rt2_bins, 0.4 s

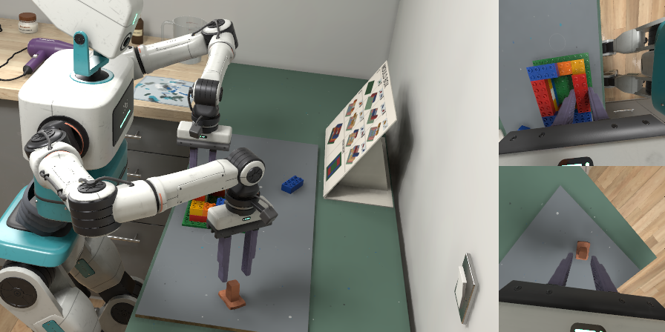R 464 -328 83, 0 0 -100, -82 -57 0, 45. L 342 13 75, 0 0 -100, -100 -1 0, 30. Base. Camera 517 -1508 1024, -3 87 -50, 99 9 9

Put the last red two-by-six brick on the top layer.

0 128 128 128 128 128 128 166 127 127 118 128 128 128 214 128 128 128
